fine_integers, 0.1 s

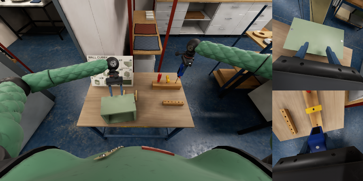R 782 -384 253, 0 0 -100, 100 -1 0, 42. L 540 135 242, -64 -9 -76, -14 99 0, 60. Base. Head 0 54. Camera 138 -2 859, 57 0 -82, 0 -100 0
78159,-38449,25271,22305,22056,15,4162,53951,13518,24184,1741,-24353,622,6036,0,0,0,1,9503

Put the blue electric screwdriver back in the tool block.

78162,-38358,23446,22333,22083,62,148,53957,13517,24167,1735,-24350,644,6036,9,1,4,-1,9501
